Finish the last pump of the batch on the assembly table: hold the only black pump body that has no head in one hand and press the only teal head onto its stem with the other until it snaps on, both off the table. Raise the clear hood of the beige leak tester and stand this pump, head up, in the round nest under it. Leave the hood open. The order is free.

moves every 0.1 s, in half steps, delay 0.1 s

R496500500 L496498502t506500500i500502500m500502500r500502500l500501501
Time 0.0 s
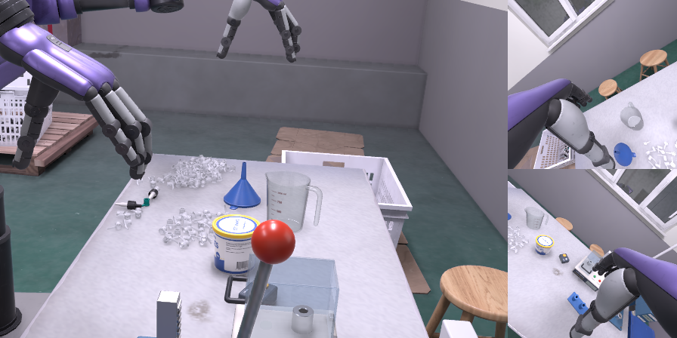C520 R428592495500600500600500508168t526481716i537682718m507683719r478684713l451681680e273492474 L504569678500600500400500491168t526519716i537318718m507317719r478316713l451319680e419536778

R497498499 Lt508501499i501495498m500513501r499513503l498509505
Lt505483504i502513503m499513501r497513503l496511506
Lt499470506i504513504m497511502r495513502l497511505
Lt498471505i503513503m498513500r495513502l497511505
Lt500471502i501513502m501513500r496513501l497511504
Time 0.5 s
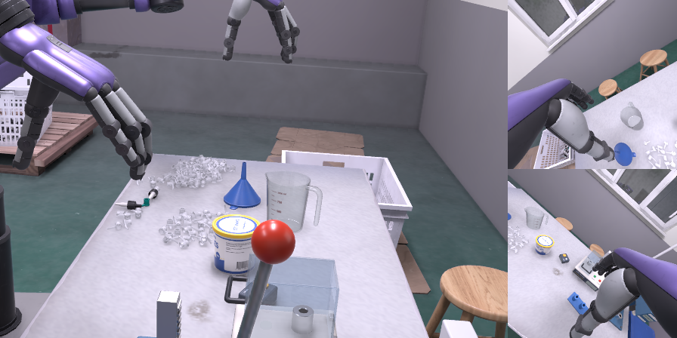C520 R428592495500600500600500508168t526481716i537682718m507683719r478684713l451681680e273492474 L504569678500600500400500491139t532496721i540330722m505332721r474332716l447333687e419536779

Lt502472501i499513502m502513500r497513501l497511504
Lt503477500i499513502m501512499r499513500l498512504
Lt502485499i499513501m501512499r501513500l498512503
Lt501492499i499513501m500512499r502512500l498512503
Lt501494499i499513500m500512498r502512499l499512502
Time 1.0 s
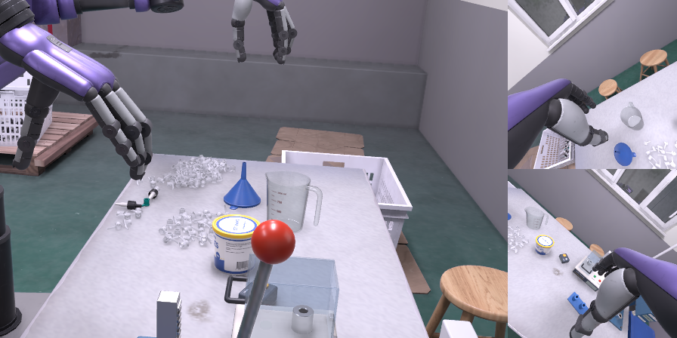C520 R428592495500600500600500508168t526481716i537682718m507683719r478684713l451681680e273492474 L504569678500600500400500491082t535460722i539351724m507354720r471355717l443353694e419536779

Lt501494499i499513500m500512498r502512499l499512502
Lt501494499i499513500m501512498r502512498l500512501
Lt500494498i499513499m501512497r502512498l501512501
Lt500495499i499513499m500512497r501512498l502511501
Lt501495498i499513498m500511496r501512497l503511500
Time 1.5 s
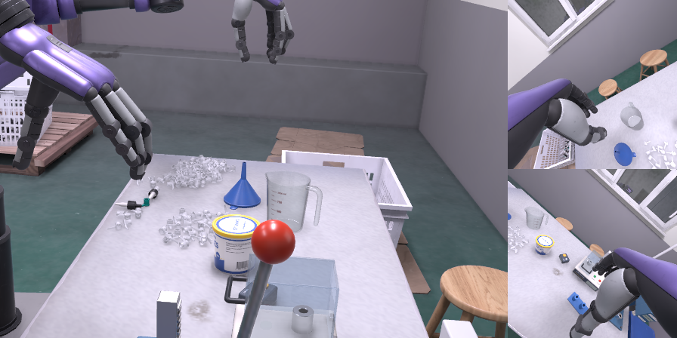C520 R428592495500600500600500508168t526481716i537682718m507683719r478684713l451681680e273492474 L504569678500600500400500491051t536451720i538373724m508374716r474375714l442372696e419536779

L495496498t501496499i499513498m500511496r501512497l504510500
Li500509498m500511496r502511497l504510499
Li500506498m500511495r502511496l504510499
Li500504499m501511495r502511496l504510499
Li500503499m501510495r501511496l504510498
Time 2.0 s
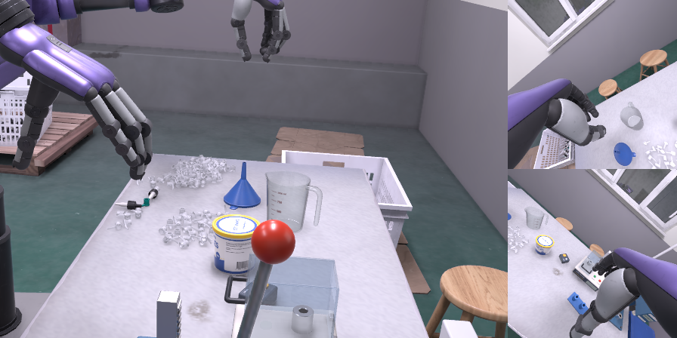C520 R428592495500600500600500508168t526481716i537682718m507683719r478684713l451681680e273492474 L504568678500600500400500491029t537446719i537389720m507393709r477394709l449390695e419536779

Rt510499500i501505498m500488501r500493501l500493504 Li500502499m500510494r501511495l504510498
Rt507505501i501496501m499487501r498487503l496489506 Lm500510494r501511495l504510498
Rt503530506i503487504m498487501r495487503l496489506 Lm500510494r502510495l504510497
Rt497530506i504487504m497487501r495487502l497489505 Lm501509494r502510494l504509497
Rt499529504i502487503m500487500r495487502l497489505 Lm501509493r502510494l504509497
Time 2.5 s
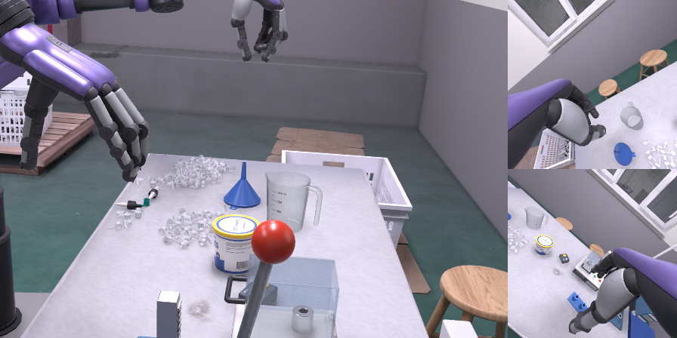C520 R428592495500600500600500508143t532500721i539670722m505668720r474670716l447669686e273492474 L504568678500600500400500491019t537446719i537392719m508410699r479412701l456407692e419536779

Rt502529502i500487503m502487500r497487501l497489504 Lm500509493r501510494l504509496
Rt503524500i499487502m502488499r499487501l498488504 Lm500509493r501509493l504509496
Rt502517500i499487502m501488499r500487500l498488503 Lm500508493r501509493l504509496
Rt501509499i499487501m500488498r501487500l499488503 Lm501508493r501509493l504509495
Rt501507499i499487501m500488498r502488499l499488502 Lm500508492r501508493l504509495
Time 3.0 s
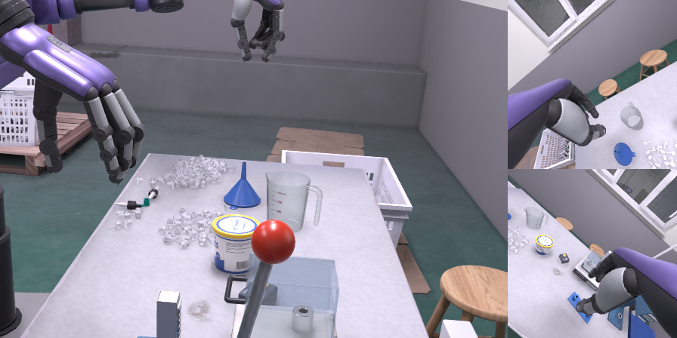C520 R428592495500600500600500508084t534537723i539648726m507646720r471648717l443647694e273492474 L504568678500600500400500491012t537446719i537392719m509424687r481428690l461422686e419536779

Ri499487501m500488498r502488499l499488502 Lm500507492r501508492l505508495
Rt500505499i499488500m501488497r502488499l500488502 Lm500507492r501508492l505508495
Rt500506499i500497500m501488497r501488498l500488501 Lm500507492r501508492l505506495
Rt501506499i501506500m501488497r501488498l502489501 Lm500506492r501507492
Rt501506498i501506500m500489496r502488498l503489500 Lm500506492r501507492l504502497
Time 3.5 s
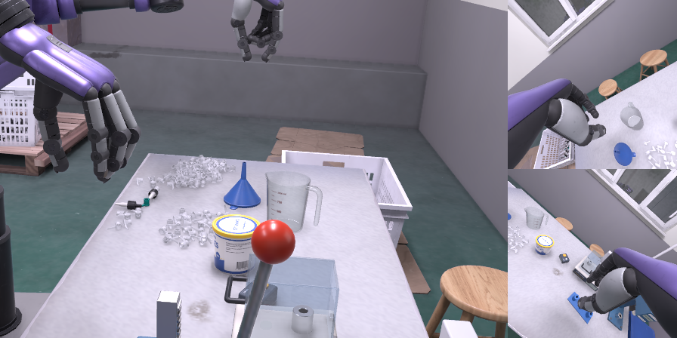C520 R428592495500600500600500508054t535547721i538629727m508626715r474627715l443627697e273492474 L504568678500600500400500491005t537446719i537392719m509437674r483441678l464435678e419536779

R495496498t501505498i500505500m500489496r502488497l504490500 Lm501506491r501507492l505502497
R493496499t501505498i500504500m500489496r502488497l504490499 Lm501505491r501507491l505502497
Rt500504499i500505500m500489495r501488496l504490499 Lm500505491r501506491l504501497
Rt500503499i500501500m500489495r501489496l504490499 Lm500504492r501506491l504501497
Rm500490495r502489496l504490498 Lm500503493r501506491l504501497
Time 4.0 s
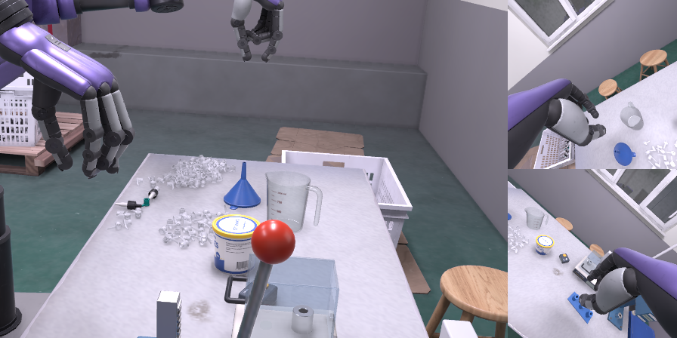C520 R427592495500600500600500508040t536555719i539636727m508607708r476607710l449610696e273492474 L504568678500600500400500491001t537446719i537392719m510445659r485451664l465439673e419536779

Rm501490495r502489495l504490498 L496498500m500501495r501504492l505501497
R502502499500502496500m501490494r502489495l504490498 L485510501m500500496r500502494l505501497
R510512502498502488500m500490494r501489495l504490497 L467528502m500499496r500501495l505500497e496502518
R517522502495504482500m500491494r501490494l504490497e537476501 L453544500500498500500m500499496r500501495l504500497e494502528
R519526501493506479500m500491493r501490494l504491497 L445550502m500499497r500501495l504500497e499522523
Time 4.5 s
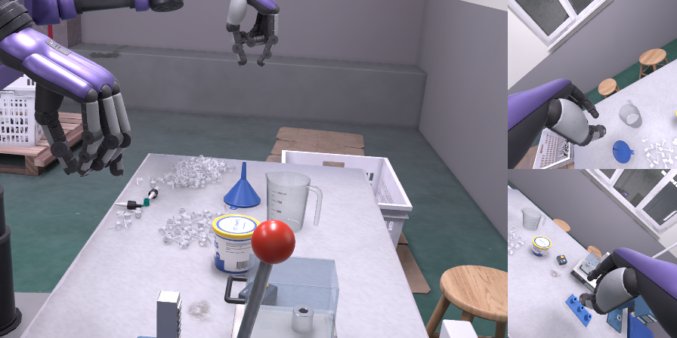C520 R430594495506600499600494507030t536557718i539636727m508591699r479589702l456593692e272492475 L500573678501600500400501491001t537446719i537392719m510447650r485455655l466442668e418536781

R521524505495506478500m500491493r502490494l504491496e543464500 L445550502m500499497r500501495l505501497e500536518
R514526509497504481500m500491493r502491494l504491496e543496487 L449552502500498504500m500499497r500500496l505501497e501540511
R512522505498502483500m501492493r501491493l504491496e532532467 L456544498m500499497r500500496l505501497
R513518502498502483500m500492492r501491493l504491495e521572446 L459538499m500499497r500500496l505500497
R514518504496504484500m499492492r501491493l504491495e518596436 L457538500m500499497r500500496l505500497
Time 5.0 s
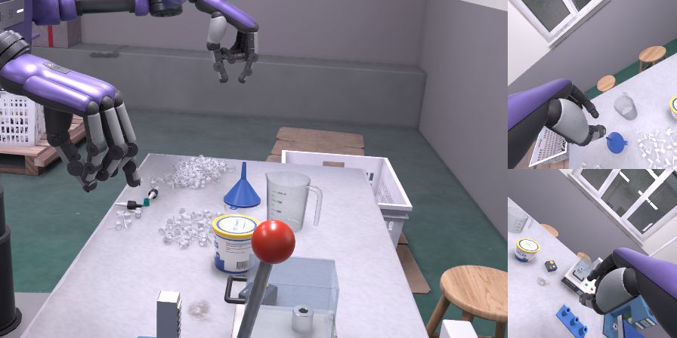C520 R436601496523597495597477503023t536557718i539636727m509576687r481573691l461578686e274488477 L487586678502600499401502489002t537446719i537392719m510445645r486455648l466444663e417541789

R516520505495504482500m500493492r502492493l505492495e520610435 L454542499502500504500m500499497r500499496l505500497
R520524508495504482500m501493492r501492492l505493495e528614438 L454548502502498504500m500499497r500499496l505500497
R523526506495504482500m501493492r501492492e534610441 L452548503m500499497r499499496l505500497
R523528506495504482500m501494492r501492492l504498497e545600449 L446552501m500499497r499499496l505500497
R523528506494504480500m500494491r501493492l504499497e549594456 L442556501502498504500m500499497r499499496l504501496
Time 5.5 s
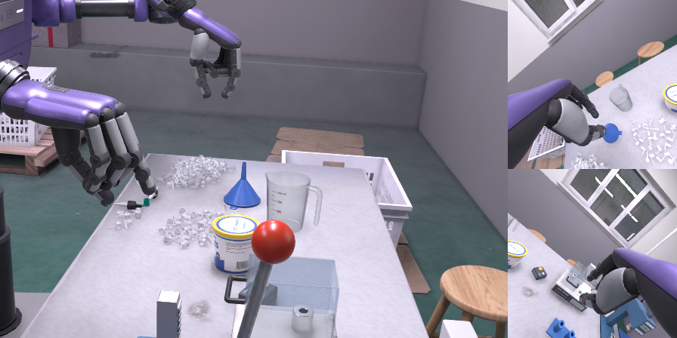C520 R443607497539592491592461500017t536557718i539636727m509564673r483560680l464566678e270515465 L475599679502600499401502488002t537446719i537392719m510443640r485453641l467446659e416548792

R523532506493504479500m500494491r501493492l504499498e554588460 L440558502m500498497r500499496
R525534505495506478500m500495491r501493491l504499497e562580463 L439560500m500498497r500499496l505500496e497510508
R526536507495506478500m500495491r501493491l505499497e570572465 L437562501503498505500m500498497r500499496l505500496e497498508
R529538507495506478500m500495491r501494491l504499497 L433564501m500499497r500499497l505500496e499520503
R531540506494506476500m500497493r501494491l504498497 L430568501502498504500r499499497l504500496e500534500
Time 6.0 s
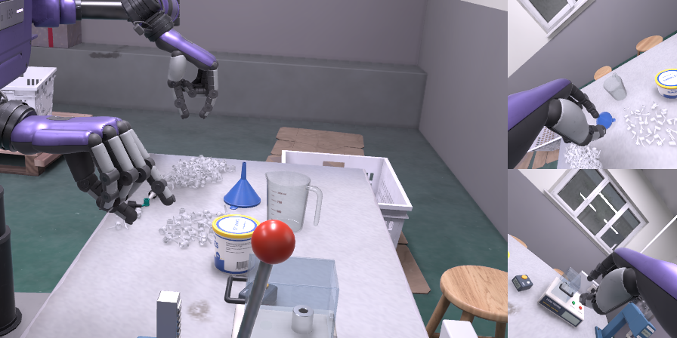C520 R452615499558580484581441497013t536556718i539636727m509555658r485549666l465562674e274538457 L459616679502600499401502486004t537446719i537392719m510440635r485451634l467447654e415552795

R533544507493506474500m500499495r500496492l505498497 L428574502502498504500r499499497l504500496e500510500
R533544507493508474500m500501496r500497494l505499497 L427574503r499499497l504501496e499508498
R532546506492508477500m500501496r500499495l504500497 L424574502503498505500r500498497l505501496e502530495
R535548506493506479500m500501496r500499495l504500497 L426574501r500498497l505500496e503526489
R537550505493506479500m500501496r500499495l505499497 L430574501503498505500r500498497l505500496e505512488
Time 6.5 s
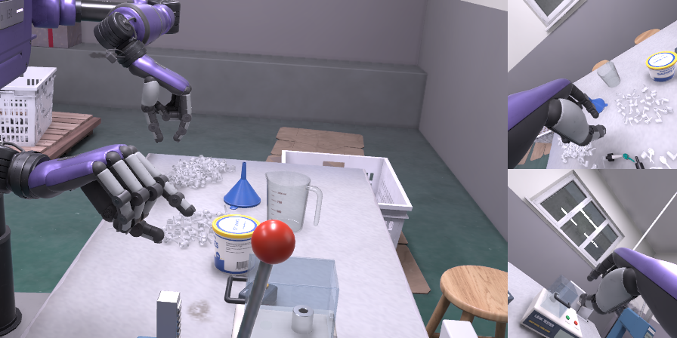C520 R463625501576560476561421496012t536556718i539636727m509554649r485545656l465559669e295552452 L439636680503600499401502483004t537446719i537392719m510440633r485449628l468448649e416557795

R538548503493508479500m500501496r500500496l505499497 L435570501r499498497l504500496e503522489
R541554501494508480500m500501496r500500496l505499497 L442578501503498505500r499498497l504500496e502544490
R547560500494508485500m500501496r500500496l505500497 L454590502r499498497l504500496e498558492
R546564494495508491500m500501497r500500496l505500497 L473598501r500498497l504500496e493564499
R541562487m500501497r500500496l505499497 L487600500r500498497l504500496e490562503
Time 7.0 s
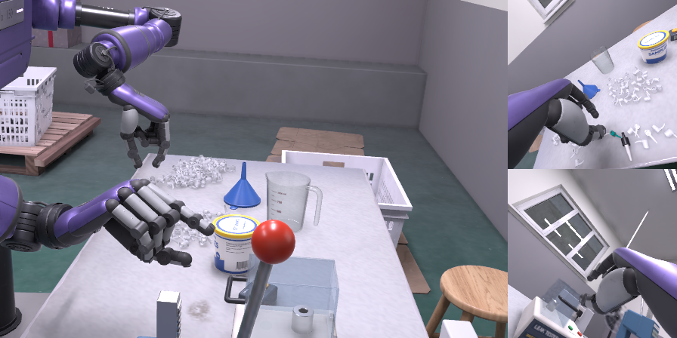C520 R475638502586541471542409497013t536556718i539636727m510556642r486545649l466557665e332561452 L424659681502600500402502482004t537446719i537392719m510440633r484446622l468449644e417566789

R531548486497504504500m500501497r500500496l505499496 L494584501r499498497l504500496e490548507
R521534489m500502497r500500496 L496560500r499498497l504500496e490536512
R510516493m500502497r500501496l505500497e530516509 L497530499r499498498l504500496e491520514
R502504495m500502497r499501497l505500497 Ll503499496e495506512
R496500497m500501496r499501497l505500497
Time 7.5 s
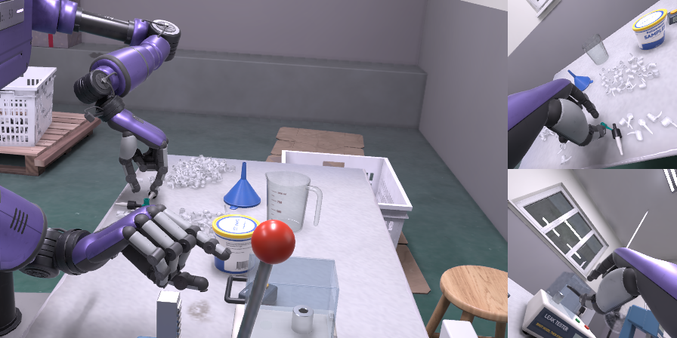C520 R482648500586540469542409497014t536556718i539636727m510558637r486546643l467555660e346567455 L424676681500600500402500482004t537446719i537392719m510440633r484443617l468449638e415578788

Rm500501496r499501496l505499496 L497498499l503499496
R497500499500500500500l505499496 Ll504500496
Rr500501497l505499496 Ll504500496
R501500497r500501497l505500496 L498502501l503499496
R511504494r500501497l505500496 L499512503
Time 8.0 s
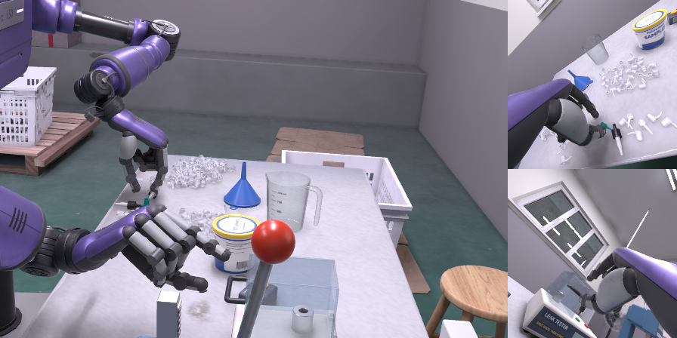C520 R482648499586541469542409497015t536556718i539636727m510560633r485547637l467553656e346567455 L424676681500600500402500482004t537446719i537392719m510440633r484442617l468449634e415578788

R521508493r500501497l505500496 L502522504l503499496
R528510492r499501497l505499496 L505530504l503499496
R527508490r499501497l504499496 L502530504l503499496
R524508490r499502497l504499496 L499526503l503499496e495510512
R521508489r500502497l505500496 L496520502l503499496
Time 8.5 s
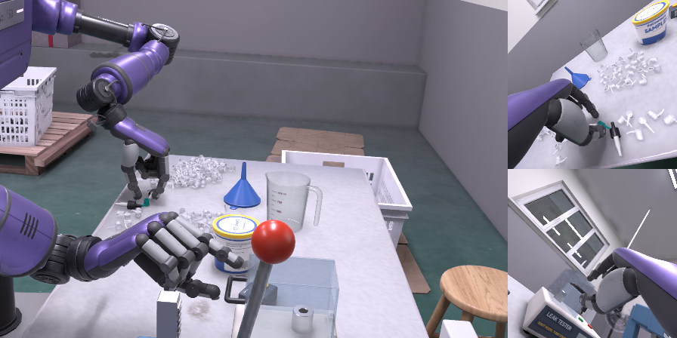C520 R489651497586541469542409497015t536556718i539636727m510560633r485549631l467552651e350568456 L425683682500600500402500482004t537446719i537392719m510440633r484442617l468448629e414582789

R517508493r500502497l505500496 L497516499l503499496
R510506497r500502497l505500496 L499510498l503499496
Ri501502500r499502497l504500496 Ll503499496
Rr499502497l504500496 Ll503499496
Rr499502497l504500496 Ll503499496
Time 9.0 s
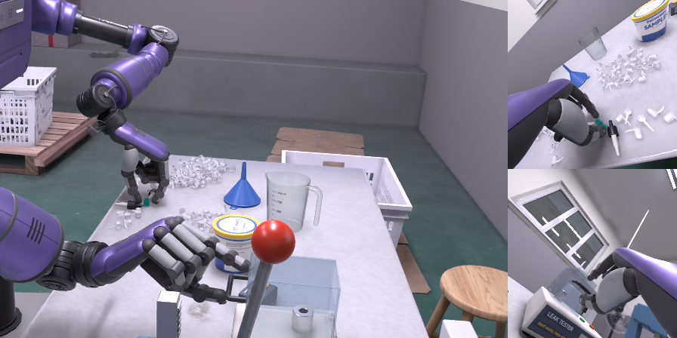C520 R491652496587539469541409497016t536556718i538639727m510560633r485552625l468551646e353570458 L425686682500600500402500482004t537446719i537392719m510440633r484442617l467447624e414583789

Rr499502497l504500496
Rr500502497l504500496 Lt499491500i500506500l503499496
Rr500502497l504500496
Rr500502497l504500496 Lt500493500i500506500l503499497
Rr499502498l504501496 Li500506500l503498497
Rl503501496 Lt500498499
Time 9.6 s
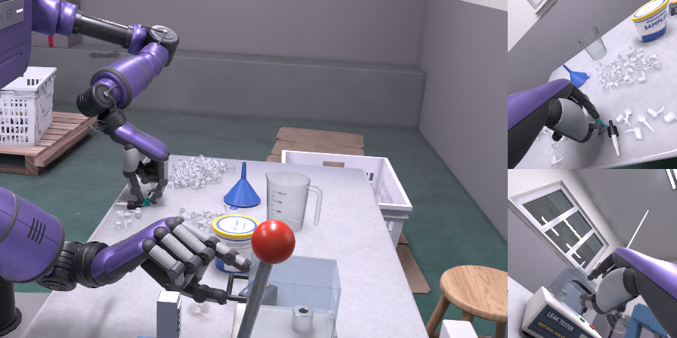C520 R491652496587539469540409497017t536556718i538639727m510560633r485556619l468551640e353570458 L425686682500600500402500482000t536438719i537397720m510440633r484442617l467447621e414583789

Rl503501496 Lt500496499i500506500l503498497
Rl503500496 Lt501495498i500506499l502499496
Rl504500496 Lt502494498i500508498
Rl503500496 Lt502493498i499510497l502499497
Rl503501496 Lt502491497l503498497
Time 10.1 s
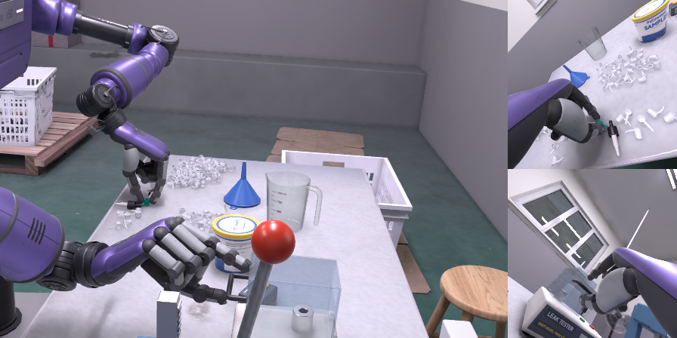C520 R491652496587539469540409497017t536556718i538640727m510560633r484557617l468551635e353570458 L425686682500600500402500482000t537439719i538400721m510440633r484442617l466445617e414583789

Rl503501496
Rl503501496
Rl503501496
Ri499506499l503501496
Rl503501496
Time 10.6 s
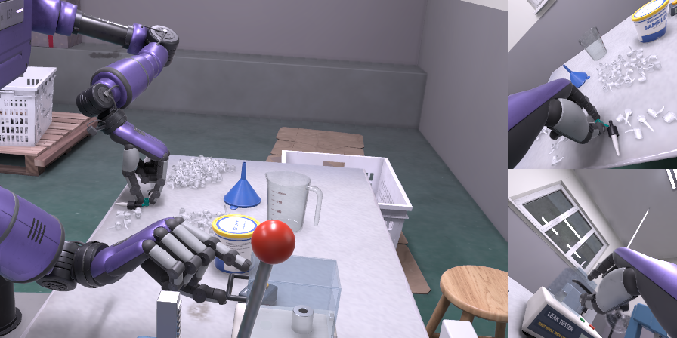C520 R491652496587539469540409497017t536556718i538640727m510560633r484558617l468552629e353570458 L425686682500600500402500482000t538439718i537401721m510440633r484442617l466444615e414583789

Rl503501496
Ri500506500
Rl503501496
Ri500506500
Rl503501496
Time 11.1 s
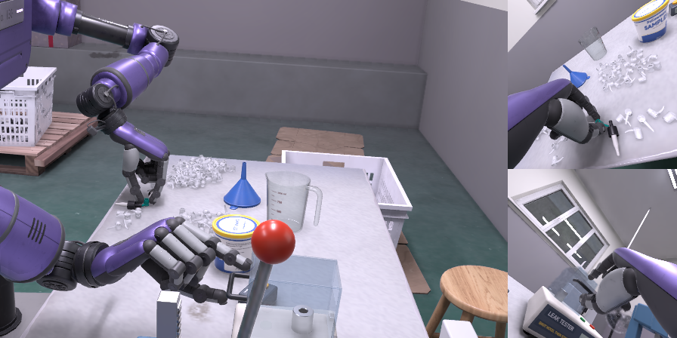C520 R492652496586540469541409498019t536556718i537643726m510560633r484558617l467552625e353570458 L425686682500600500402500482000t538439718i537401721m510440633r484442617l466444615e414583789

Ri499502500
Ri499502500l503501497
Ri499502500l503502497
Ri499503499l503502497
Rl503501497
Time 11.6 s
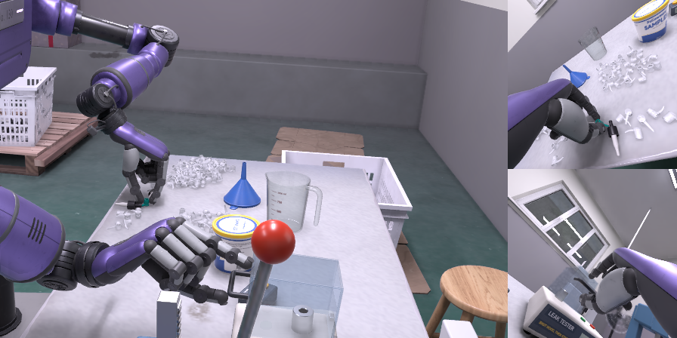C520 R492653496586540469541409498021t536556718i536647726m510560633r484558617l467553622e353570458 L425686682500600500402500482000t538439718i537401721m510440633r484442617l466444615e414583789

Ri499505499l503501496
hold
R495498496502502504500i499507499l502501497
R488494495501502506500l502502497
R485492497l502502497
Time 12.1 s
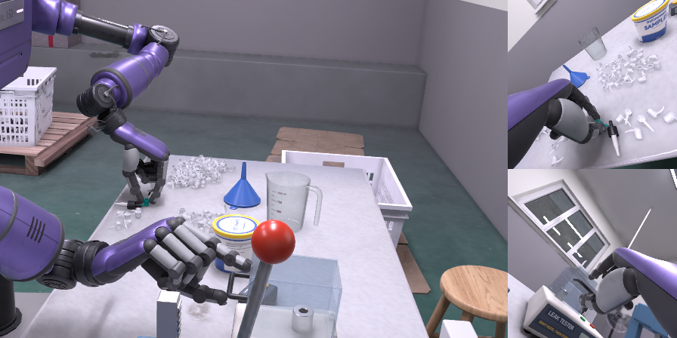C520 R491653496586541469543410497019t536556718i535643726m510560633r484558617l466554618e352569457 L425686682500600500402500482000t538439718i537401721m510440633r484442617l466444615e414583789

Rl503502497
Rl502502497
Rl502502497
R497498499l502501497
Ri503506500l502501496
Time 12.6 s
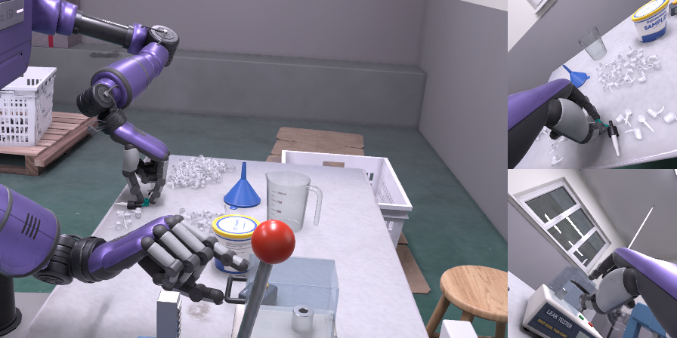C520 R490652496585543468544410497019t536556718i535643726m510560633r484558617l466557614e350568456 L425686682500600500402500482000t538439718i537401721m510440633r484442617l466444615e414583789

Ri504497500l502502497
Ri503495500l502502497
Rl502502498
Ri501505500l502501498
hold
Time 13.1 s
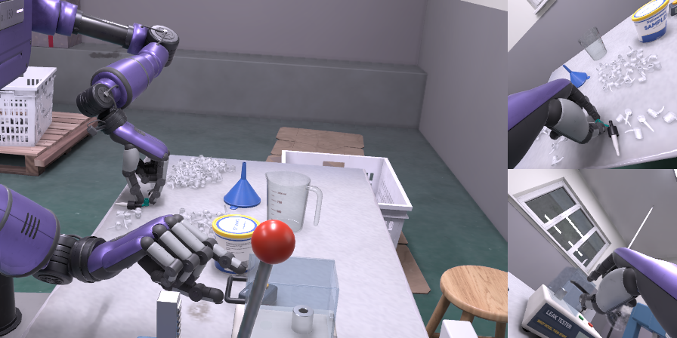C520 R490652496585542468544410497014t536556718i538633727m510560633r484558617l465559610e350568456 L425686682500600500402500482000t538439718i537401721m510440633r484442617l466444615e414583789

hold
hold
hold
hold
Ri499506499
Ri500499500
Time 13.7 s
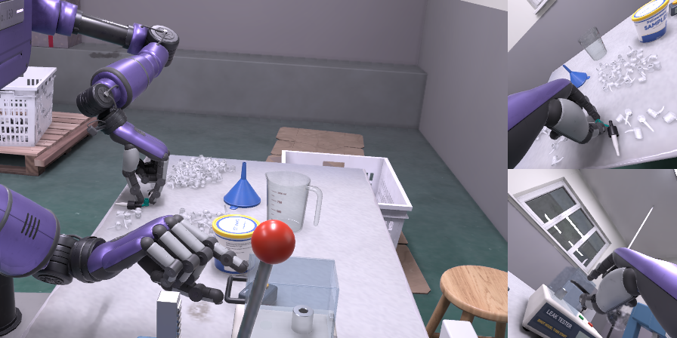C520 R490652496585543468544410497016t536557718i539638727m510560633r484558617l466559609e350568456 L425686682500600500402500482000t538439718i537401721m510440633r484442617l466444615e414583789

Ri501500500
Ri501502500
Ri501505500
Ri500506500
Ri500503500
Ri500498500
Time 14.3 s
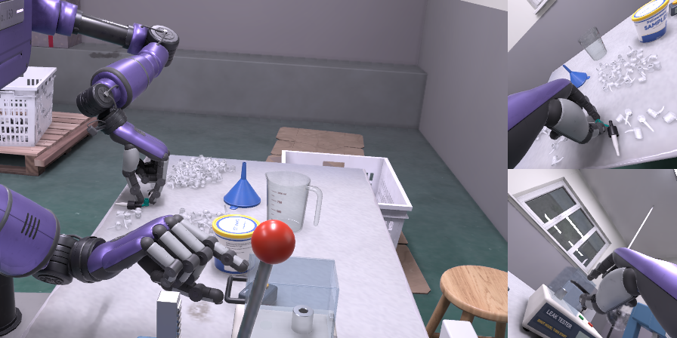C520 R490652496585543468544410497017t536556718i539639727m510560633r484558617l466559609e350568456 L425686682500600500402500482000t538439718i537401721m510440633r484442617l466444615e414583789

Ri500497500
Ri500496500
Ri499495500
Ri499493500
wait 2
R487504500
R478506500
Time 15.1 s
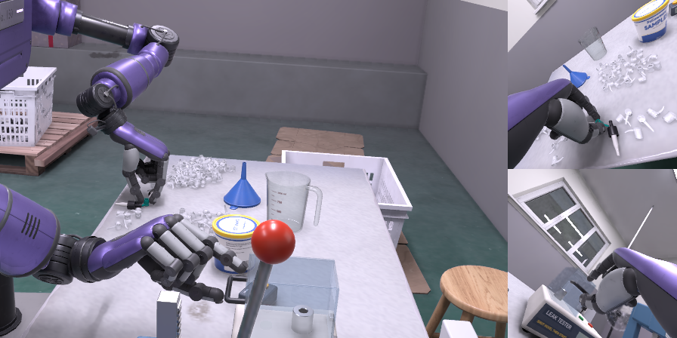C520 R490651496585542469544410497014t536556718i538634727m510560633r484558617l466559609e350568456 L425686682500600500402500482000t538439718i537401721m510440633r484442617l466444615e414583789

R481504499
hold
hold
hold
Ri499506500
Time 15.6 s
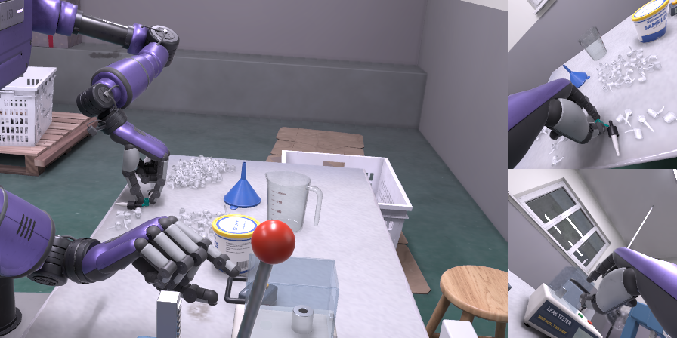C520 R487653496585543469544410497012t536557718i538630727m510560633r484558617l466559609e348568456 L425686682500600500402500482000t538439718i537401721m510440633r484442617l466444615e414583789

Ri500502500
Ri501502500
hold
Ri500499500
hold
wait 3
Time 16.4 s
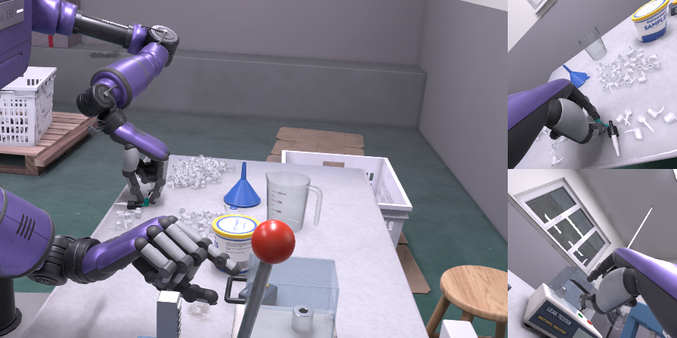C520 R487652496585543468544410497013t536557718i538631727m510560633r484558617l466559609e348568456 L425686682500600500402500482000t538439718i537401721m510440633r484442617l466444615e414583789

Ri500506500m501502508
Ri500501500
Rm501503508
Ri500499500m500503508
Ri500499500m500503508
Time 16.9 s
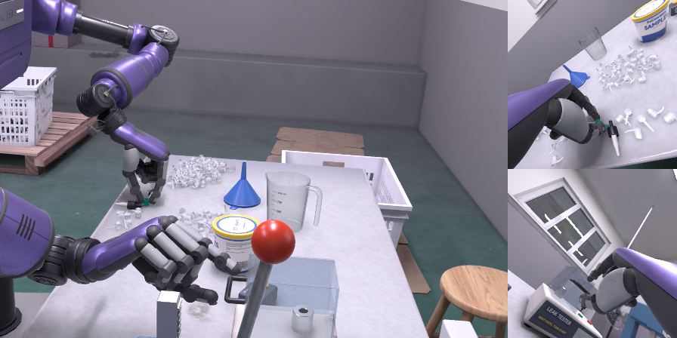C520 R487652496585543468544410497015t536557718i538633727m511562642r484558617l466559609e348568456 L425686682500600500402500482000t538439718i537401721m510440633r484442617l466444615e414583789

Rm500503508
Rm500504508
Rm499504508
Rm499504508
Rm499505508
